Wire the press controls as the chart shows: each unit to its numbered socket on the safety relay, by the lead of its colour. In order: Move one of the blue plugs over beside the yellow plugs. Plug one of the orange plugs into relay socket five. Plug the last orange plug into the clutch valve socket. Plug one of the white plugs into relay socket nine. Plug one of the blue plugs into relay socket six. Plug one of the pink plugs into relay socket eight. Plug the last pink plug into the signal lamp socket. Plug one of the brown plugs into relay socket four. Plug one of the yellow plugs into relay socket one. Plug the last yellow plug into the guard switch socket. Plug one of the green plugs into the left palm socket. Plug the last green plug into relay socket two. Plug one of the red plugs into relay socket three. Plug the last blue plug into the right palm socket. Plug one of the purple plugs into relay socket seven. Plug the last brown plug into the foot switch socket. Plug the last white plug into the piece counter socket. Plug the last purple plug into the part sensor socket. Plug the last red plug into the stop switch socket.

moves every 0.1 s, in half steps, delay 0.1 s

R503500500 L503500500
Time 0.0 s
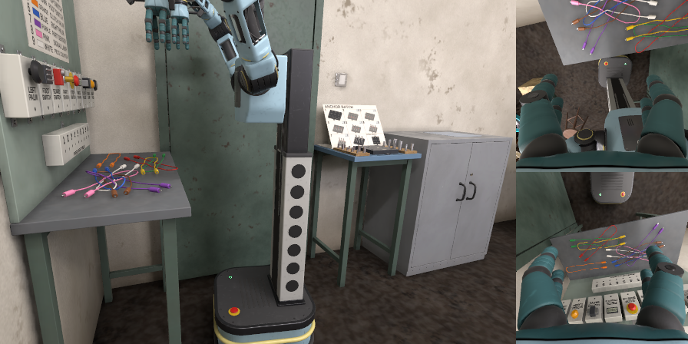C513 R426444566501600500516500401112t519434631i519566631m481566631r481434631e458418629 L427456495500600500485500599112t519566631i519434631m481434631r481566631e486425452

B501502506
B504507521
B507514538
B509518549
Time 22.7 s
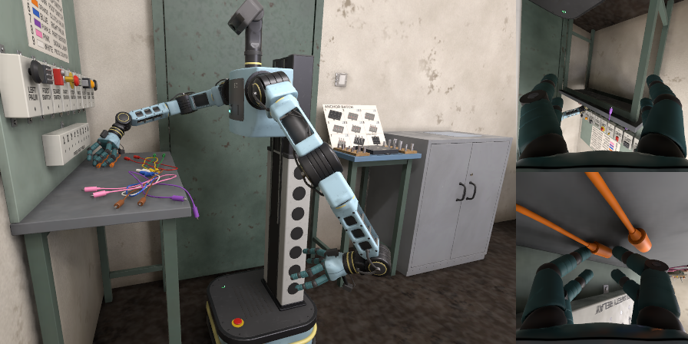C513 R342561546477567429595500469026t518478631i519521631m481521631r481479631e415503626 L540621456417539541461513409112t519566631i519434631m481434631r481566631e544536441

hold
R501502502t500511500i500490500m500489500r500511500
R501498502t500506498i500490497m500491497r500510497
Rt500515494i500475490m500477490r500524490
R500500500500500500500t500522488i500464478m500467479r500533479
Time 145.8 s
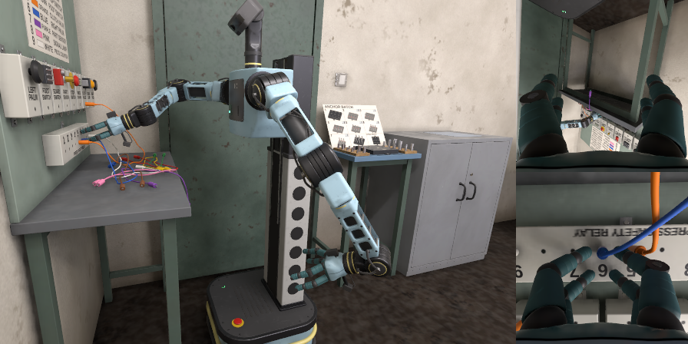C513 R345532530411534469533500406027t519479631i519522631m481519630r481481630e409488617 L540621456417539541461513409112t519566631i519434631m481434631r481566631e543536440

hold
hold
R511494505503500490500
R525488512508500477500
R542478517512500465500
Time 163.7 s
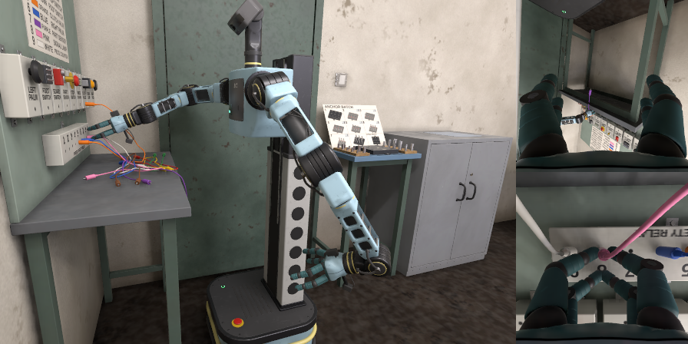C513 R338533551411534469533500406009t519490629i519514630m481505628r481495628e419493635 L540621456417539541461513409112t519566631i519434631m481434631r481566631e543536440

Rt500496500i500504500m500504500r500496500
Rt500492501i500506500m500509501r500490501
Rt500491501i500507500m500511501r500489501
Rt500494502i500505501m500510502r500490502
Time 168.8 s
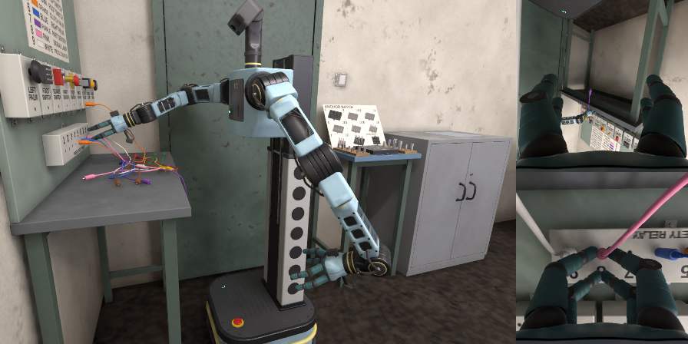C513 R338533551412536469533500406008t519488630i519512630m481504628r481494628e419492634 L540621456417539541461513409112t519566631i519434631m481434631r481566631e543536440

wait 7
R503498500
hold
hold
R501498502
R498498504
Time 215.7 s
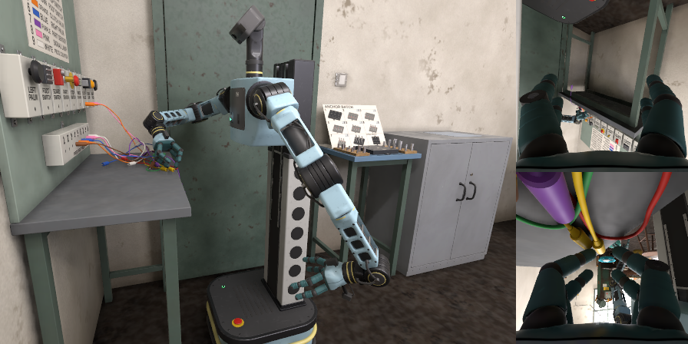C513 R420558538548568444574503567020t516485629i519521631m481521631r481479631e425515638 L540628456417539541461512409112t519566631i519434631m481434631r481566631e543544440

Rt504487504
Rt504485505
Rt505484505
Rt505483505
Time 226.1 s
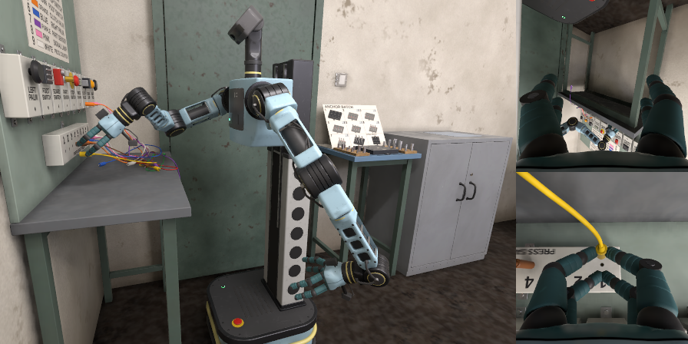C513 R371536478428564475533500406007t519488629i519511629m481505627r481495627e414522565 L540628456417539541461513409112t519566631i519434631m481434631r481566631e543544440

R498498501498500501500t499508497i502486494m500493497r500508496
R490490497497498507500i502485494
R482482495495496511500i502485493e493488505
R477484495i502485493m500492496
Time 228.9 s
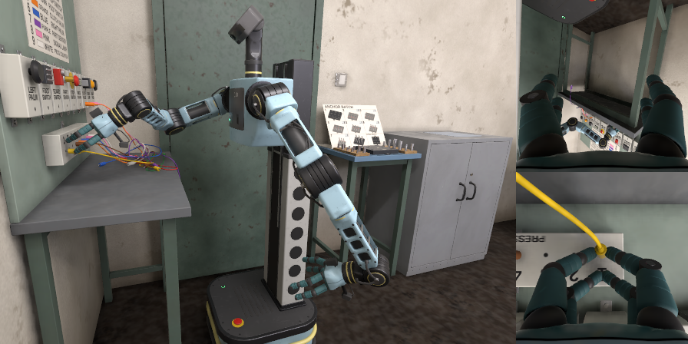C513 R365533476421554471535500406009t518487630i519511629m481506628r481494628e413521567 L540628456417539541461513409112t519566631i519434631m481434631r481566631e543544440

R497498500t500519490i501472482m500478485r500522485
R492498499t500521489i501469480m500475483r500525483
R488500496t500522488i501468478m500474481r500526481
R488500496
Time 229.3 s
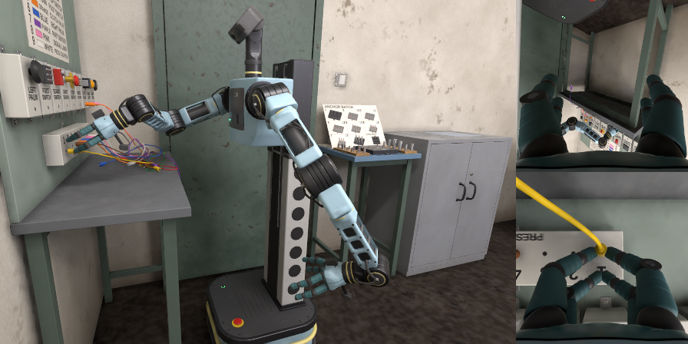C513 R365533476419550470535500406007t519487629i519511629m481505627r481495627e413522567 L540628456417539541461513409112t519566631i519434631m481434631r481566631e543544440

Ri501468478
hold
hold
R494502502t500511495i500482491m500486492r500514492
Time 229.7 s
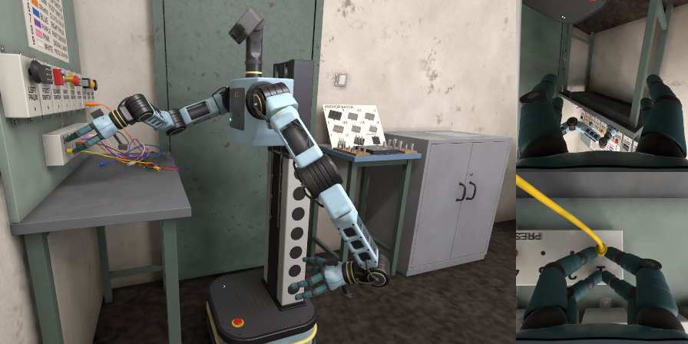C513 R364533475419550470535500406007t519488629i519511629m481505627r481495627e414522567 L540628456417539541461512409112t519566631i519434631m481434631r481566631e543544440

R500502503t500499500i500499500m500500501r500500501
Rt500498500i500502500m500502500r500498500
R500502503498500504500t500498500i500502500m500502500r500498500
R501506504495502511500
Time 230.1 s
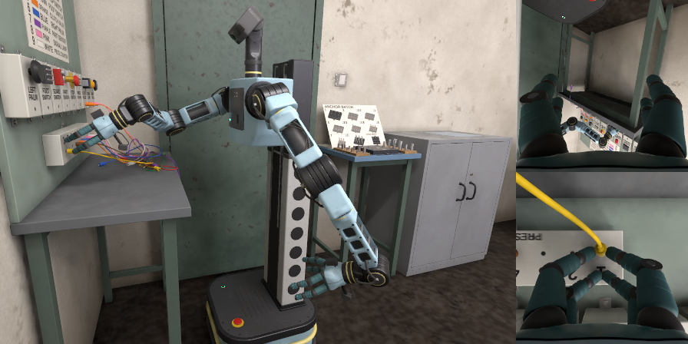C513 R364533475419549470535500406011t519485629i519512629m481507628r481493628e413522567 L540628456417539541461513409112t519566631i519434631m481434631r481566631e543544440

R506508505493504517500
R506506505493504515500
Rt500501500
hold
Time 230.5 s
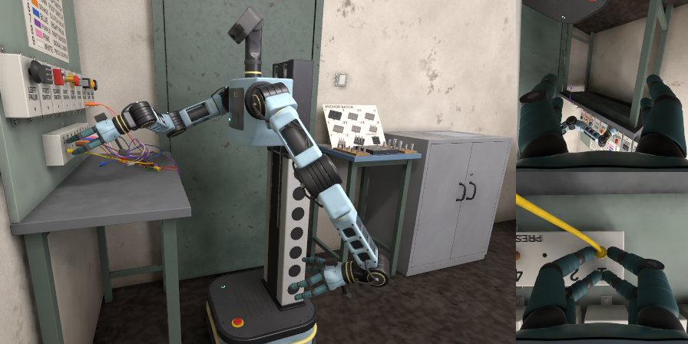C513 R364534476414541470533500406014t519484629i519514629m481507628r481492628e414524568 L540628456417539541461513409112t519566631i519434631m481434631r481566631e543544440

R502500503
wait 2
Rt500501499i500499499
R501498504500500503500t499501500i500497499m500501501r500500501
R501498504497500510500t500510496i500483493m500487494r500513494
R502498506495500511500t500511496i500481492m500485493r500516493
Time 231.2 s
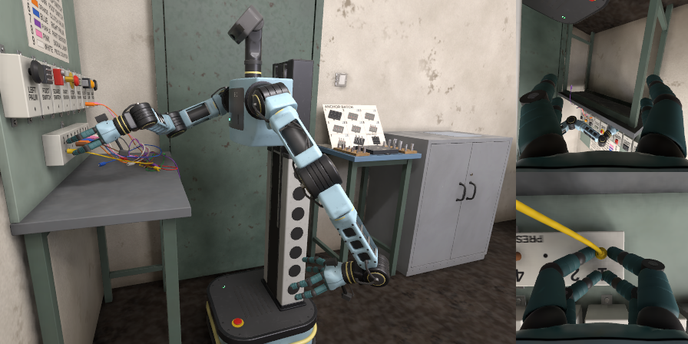C513 R365534476414541470533500406013t519485629i519514629m481508628r481492628e414524568 L540628456417539541461513409112t519566631i519434631m481434631r481566631e543544440

Rt500508497i500486494m500489495r500511495
R502498503500500503500t500509497i500486494m500489495r500511495
Ri500485494m500488495
Rt500510497i500484493m500487494r500513494
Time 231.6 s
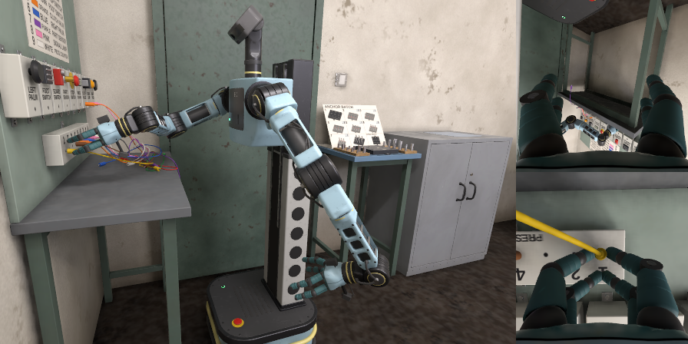C513 R365534476412536469533500406010t519486629i519512629m481506628r481494628e414525569 L540628456417539541461513409112t519566631i519434631m481434631r481566631e543544440

R501496502500500503500t500511496i500483492m500486493r500514493
R498494501i500482491m500485492r500515492
R493494500t500512495i500481491r500516492
R488496496500500503500t500514494i500479489m500482490r500518490
R482496495t500516492i500475487m500479487r500521487
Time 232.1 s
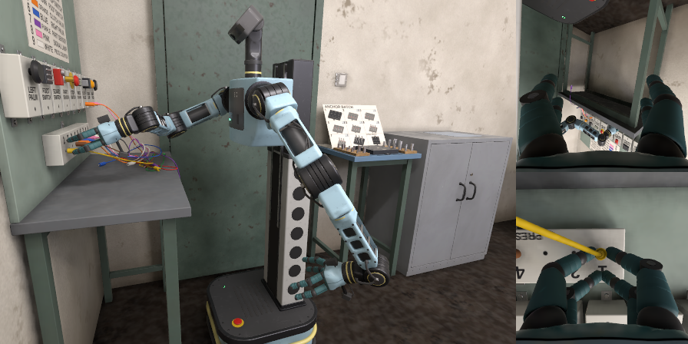C513 R365533476412536469533500406009t519486629i519511629m481505628r481494628e414525569 L540628456417539541461513409112t519566631i519434631m481434631r481566631e543544440

R479498495t500519491i500472484m500476484r500524484
R478500496498500501500t499521490i500469481m500473481r500527481
R478502496t499522489i500467479m500471479r500529479
hold
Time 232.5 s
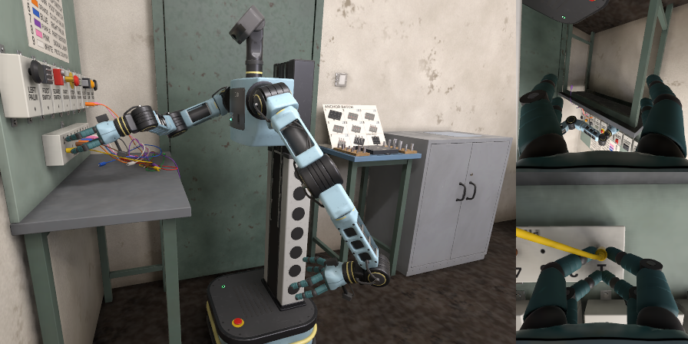C513 R363533475412535469533500406008t519487629i519511629m481505628r481495628e414524568 L540628456417539541461512409112t519566631i519434631m481434631r481566631e544544440

hold
hold
hold
hold
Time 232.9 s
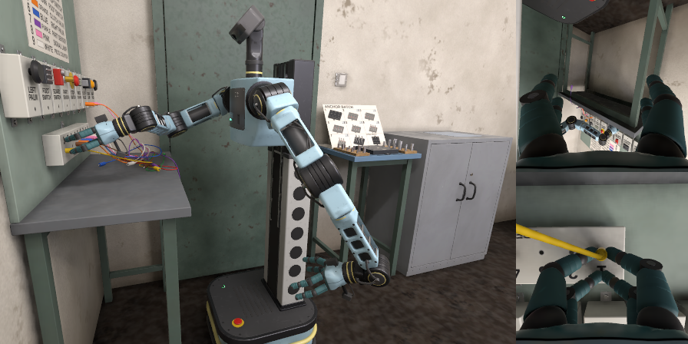C513 R363533475412535469533500406008t519487628i519511629m481504628r481495628e414524568 L540628456417539541461512409112t519566631i519434631m481434631r481566631e543543440

R495498503
R505498507
R505498507
hold
R503496505
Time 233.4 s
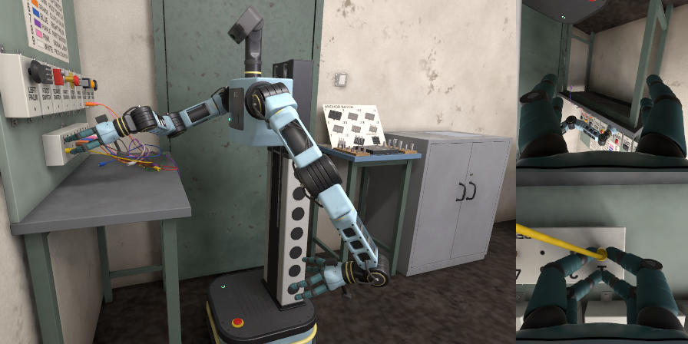C513 R363533475412535469533500406008t519488628i519511629m481504628r481495628e414525569 L540628456417539541461513409112t519566631i519434631m481434631r481566631e543543440

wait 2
R502496503t500511495i500481491m500484491r500516491
Rt500500499i500500499m500499500r500499500
R501496502t500498500i500502500m500502500r500498500
Rt500496500i500504500m500504500r500496500
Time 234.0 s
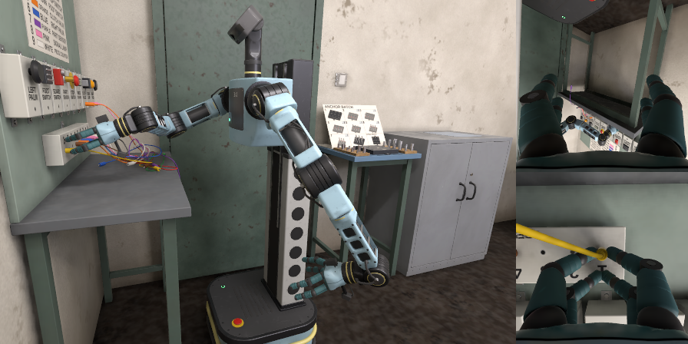C513 R364533476411535469533500406011t519486629i519513629m481505628r481493629e414525569 L540628456417539541461513409112t519566631i519434631m481434631r481566631e543544440

Rt500496500i500503500m500504500r500497500
hold
Rt500499501i500502500m500508501r500493501
Rt500499502i500503501m500509502r500492502
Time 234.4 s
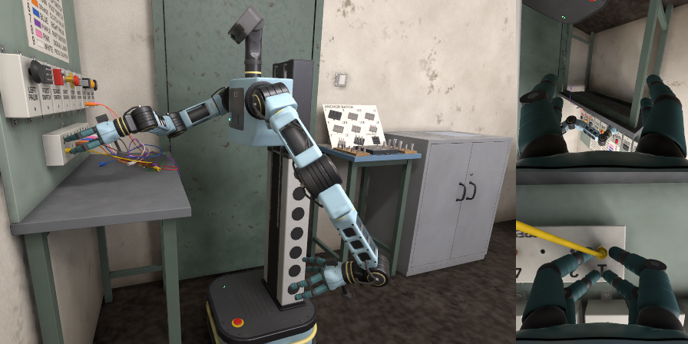C513 R364533476411534469533500406018t519482629i519516630m481509628r481490629e414525569 L540628456417539541461513409112t519566631i519434631m481434631r481566631e543544440

Rt500498502i500503501m500509502r500491502
Ri500503501m500507501
Rt500498501m500505501r500496501
Ri500502501
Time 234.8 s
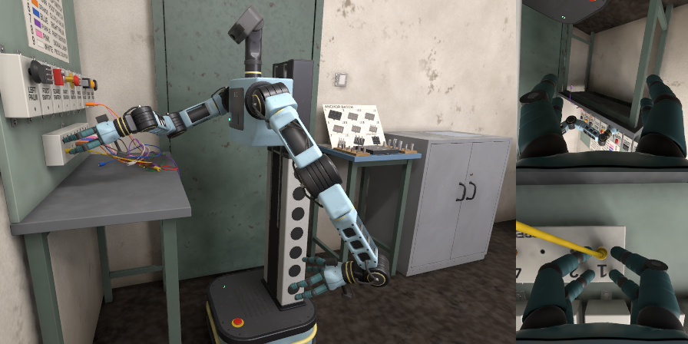C513 R364533476411534469533500406023t519480631i519519630m481519630r481481631e414525569 L540628456417539541461513409112t519566631i519434631m481434631r481566631e543544440

R509494506501500492500t500499500
R525488512507500478500r500498500
R542478517513500466500
R554468521516500460500
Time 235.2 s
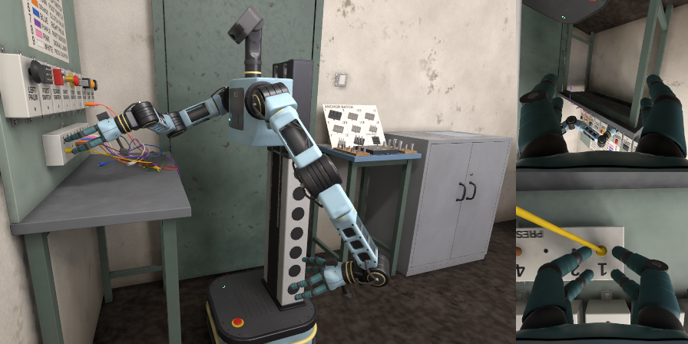C513 R366532477414542470533500406025t519479631i519521631m481521631r481480631e414524568 L540628456417539541461513409112t519566631i519434631m481434631r481566631e543544440

R566454524516500457500e494466477
R580436527516500457500
R573440527512500465500
R547460518
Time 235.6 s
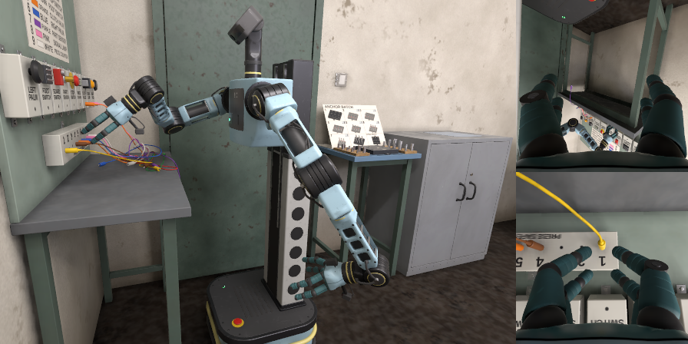C513 R378524481428564474533500406026t519479631i519521631m481521631r481479631e413519566 L540628456417539541461513409112t519566631i519434631m481434631r481566631e543544440

R521482509503502490500
hold
hold
hold
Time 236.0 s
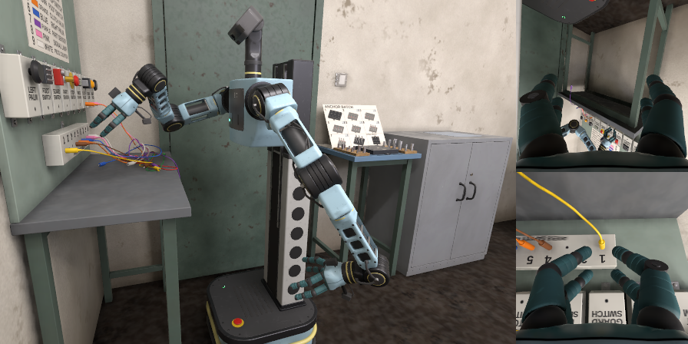C513 R382521482432570476533500406026t519479631i519521631m481521631r481479631e413517563 L540628456417539541461513409112t519566631i519434631m481434631r481566631e543544439

R483518497496500512500
R466538490492500523500
R454552486490500531500
R451552486489498532500
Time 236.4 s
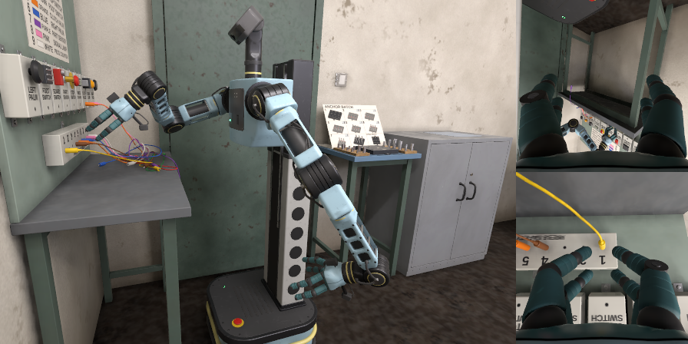C513 R377526480425561474532500405026t519479631i519521631m481521631r481479631e413520566 L540628456417539541461513409112t519566631i519434631m481434631r481566631e543544439

R456544487489498532500
R459534487489498530500
R466524490490500524500
R470512492491500519500
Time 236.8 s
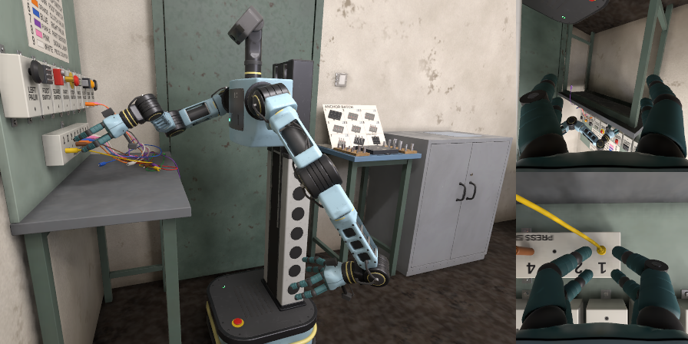C513 R370532478416547471533500406026t519479631i519521631m481521631r481479631e413523568 L540628456417539541461513409112t519566631i519434631m481434631r481566631e543544439

R471506494494498516500
R474504494495498513500
R483502497497498510500
R493500500
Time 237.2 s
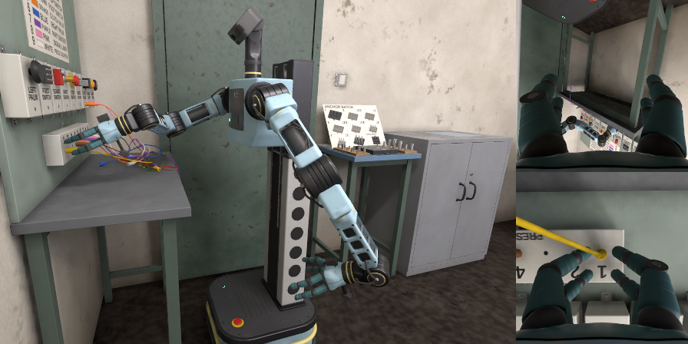C513 R365533476413538469533500406026t519479631i519521631m481521631r481479631e414524569 L540628456417539541461513409112t519566631i519434631m481434631r481566631e543544439

hold
hold
Rt500506500i500494500m500495500r500505500
Rt500504500i500496499m500497500r500503500
Rt500510497i500483494m500484495r500516495
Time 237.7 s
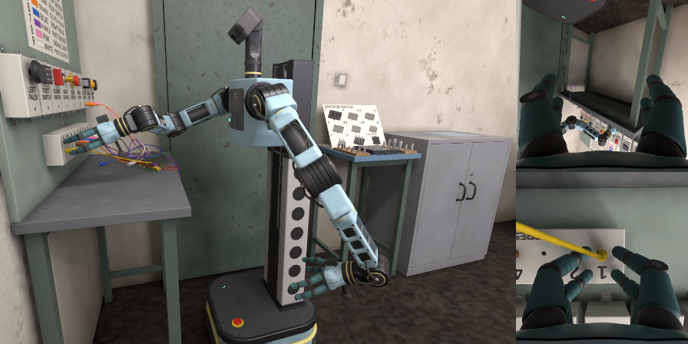C513 R364534476412537469533500406024t519480631i519520631m481520631r481479631e414524569 L540628456417539541461513409112t519566631i519434631m481434631r481566631e543544439

Rt500505500i500495500m500496500r500504500
Ri500497501m500497501r500503501
Rt500497501i500504501m500500502r500500502
Rm500498501r500502501
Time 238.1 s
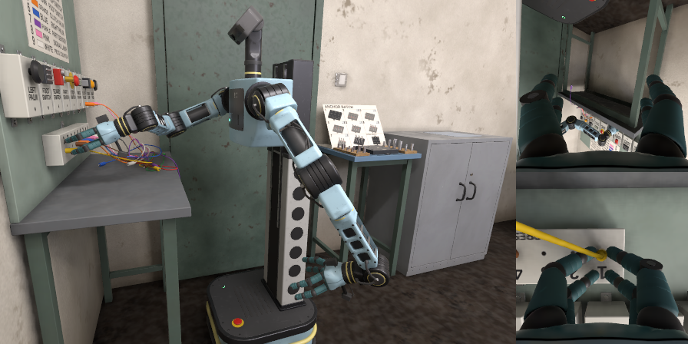C513 R364534476412537469533500406012t519486631i519514631m481512630r481487630e414524569 L540628456417539541461513409112t519566631i519434631m481434631r481566631e543544439

Rt500509497i500488495m500490496r500511496
Rt500520491i500472486m500476486r500524486
Rt500527485i500462476m500467476r500533476
Rm500472479r500528479
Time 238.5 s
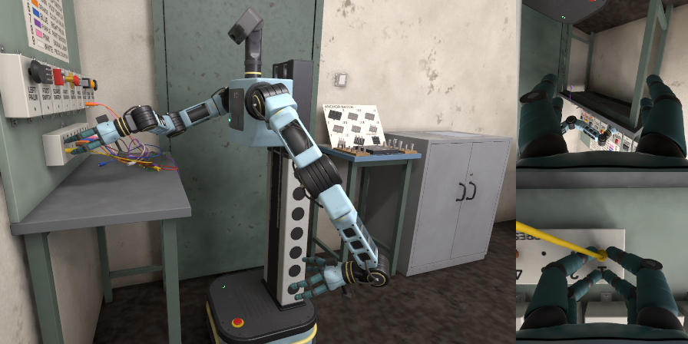C513 R364534476412537469533500406009t519487630i519512630m481506628r481494628e414524569 L540628456417539541461513409112t519566631i519434631m481434631r481566631e543544439

Rr500527480
hold
Rt500524487
hold
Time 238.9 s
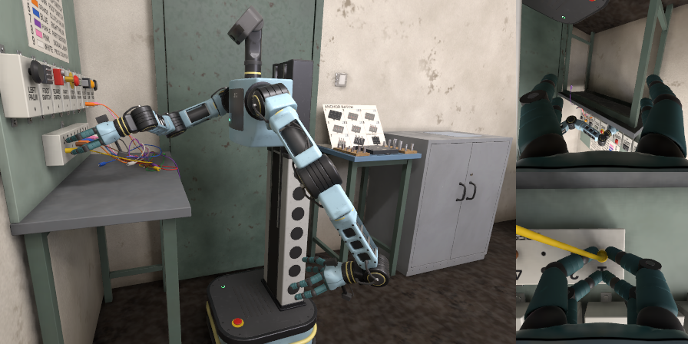C513 R364534476412536469534500406007t519489630i519511630m481505627r481495627e414524569 L540628456417539541461513409112t519566631i519434631m481434631r481566631e543544439

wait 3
R501498502
R498498501498502501500
R498496501
R496496501t499519491i500471483m500479487r500521487
R493496500
R489496498498500504500t499522488i500467479m500475483r500524483
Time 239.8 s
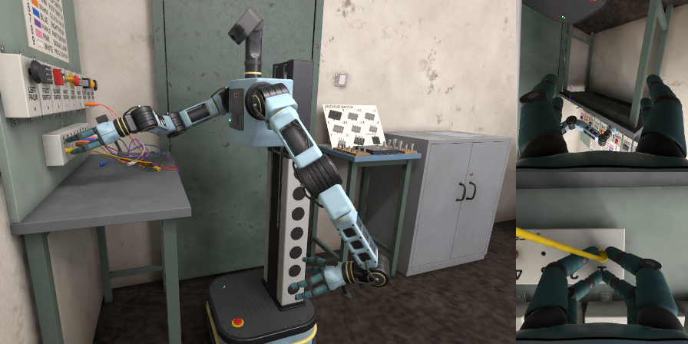C513 R364534476412536469533500406007t519489630i519511630m481505628r481495628e414524568 L540628456417539541461513409112t519566631i519434631m481434631r481566631e543544439

R486496498497500507500t500524487i500464476m500472480r500527480
R483496497
hold
Rt499524486i500465476
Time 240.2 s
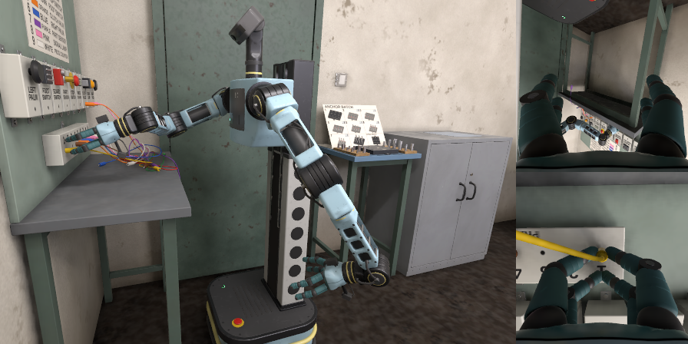C513 R364533475411534469533500406007t519488630i519511630m481505628r481495628e414524568 L540628456417539541461512409112t519566631i519434631m481434631r481566631e543544439

hold
R482496498498500504500
hold
hold
R494496502
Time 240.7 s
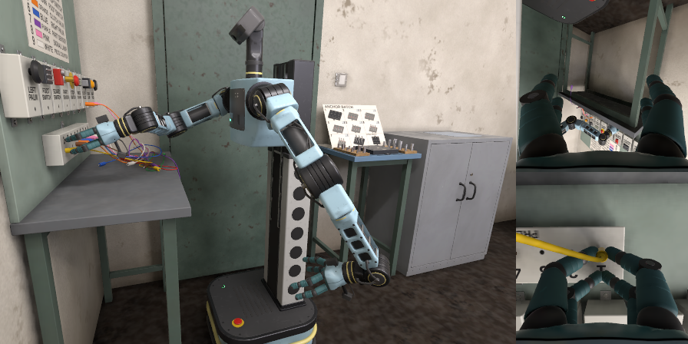C513 R364533475411534469533500406007t519488629i519511629m481505628r481495628e414524568 L540628456417539541461512409112t519566631i519434631m481434631r481566631e543544439

R505494507
R505496507
hold
R503494505
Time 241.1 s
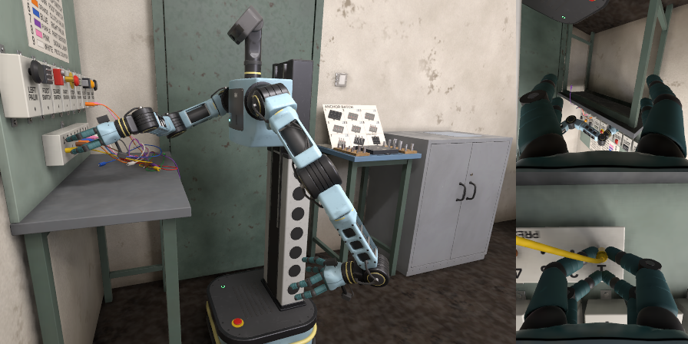C513 R364533476411533469533500406007t519489629i519511629m481505628r481495628e414525569 L540628456417539541461513409112t519566631i519434631m481434631r481566631e543544439

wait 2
Rt500519491i500472484m500478486r500521486
Rt500507498i500490496m500492496r500508496
R501496502t500499500i500501500m500501500r500499500
R500496503t500497500i500503500m500503500r500497500
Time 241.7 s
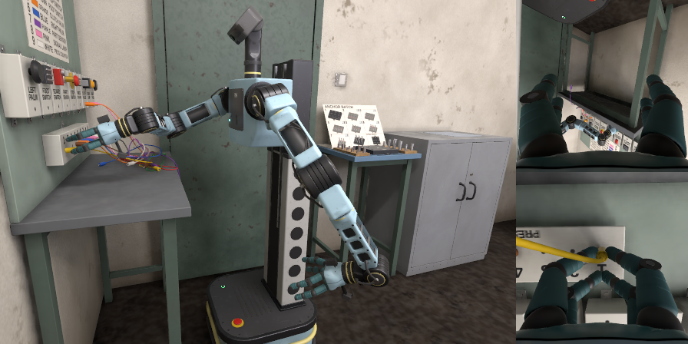C513 R364533476411533469533500406008t519488630i519512630m481505628r481495628e414525569 L540628456417539541461513409112t519566631i519434631m481434631r481566631e543544439

Rt500495500i500504500m500505500r500495500
Rt500493500i500507500m500510501r500490501
Rt500493500i500507500m500511502r500489502
Rt500496501i500505501m500510503r500491503
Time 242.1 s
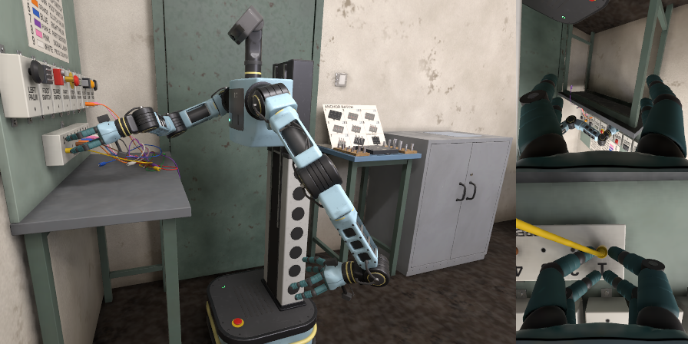C513 R364532476411533469533500406018t519483630i519516630m481510628r481490628e414525569 L540628456417539541461513409112t519566631i519434631m481434631r481566631e543544440

Ri500502501r500494502
Rm500504501r500496501
hold
hold
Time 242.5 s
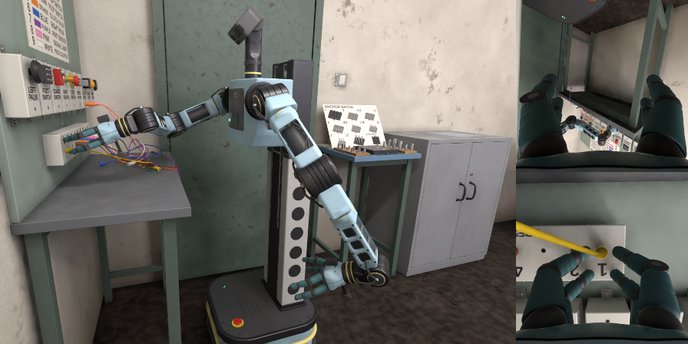C513 R364533476411533469533500406026t519479631i519521631m481520631r481480631e414525569 L540628456417539541461513409112t519566631i519434631m481434631r481566631e543544440

R504498502500500497500
R517492507506500484500
R531484512511500470500
R544474518514500461500
R554464521516500457500
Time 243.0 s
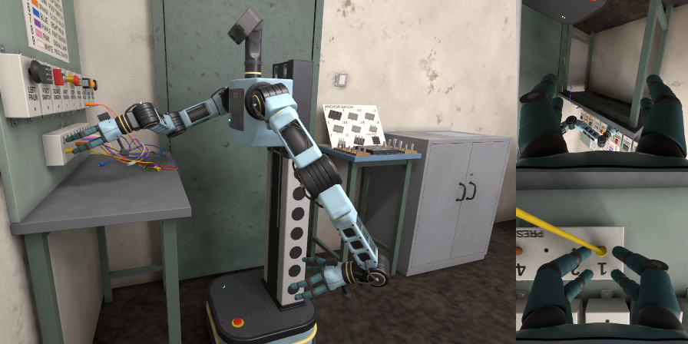C513 R366532477414541470533500406026t519479631i519521631m481521631r481479631e414524568 L540628456417539541461513409112t519566631i519434631m481434631r481566631e543544439

R570446526515500455500
R581432531514500458500e498458470
R563446524511500470500
R535470515
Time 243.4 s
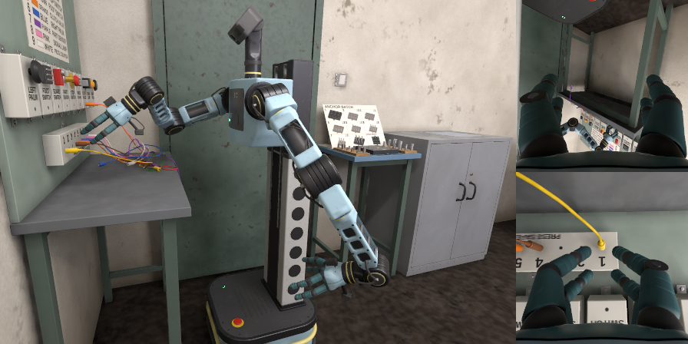C513 R380523481429566474534499406026t519479631i519521631m481521631r481479631e413518564 L540628456417539541461513409112t519566631i519434631m481434631r481566631e543544440

hold
hold
hold
R485516496495502511500
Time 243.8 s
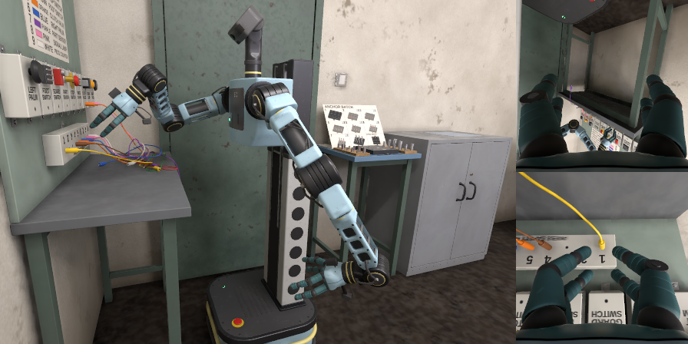C513 R382521482432569476534500406026t519479631i519521631m481521631r481479631e413517564 L540628456417539541461513409112t519566631i519434631m481434631r481566631e543544440

R466536490492502523500
R454550486490500531500
R451552486489498532500
R455546485488498531500
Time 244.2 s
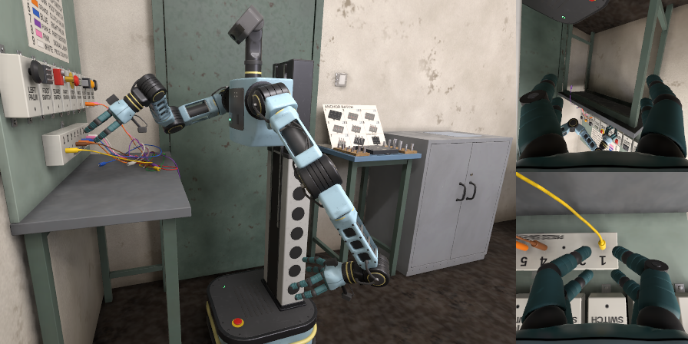C513 R376527480424559474533500405026t519479631i519521631m481521631r481479631e413521567 L540628456417539541461513409112t519566631i519434631m481434631r481566631e543543440

R459536487489498530500
R466522490490498524500
R470512492492498520500
R473506492494500516500
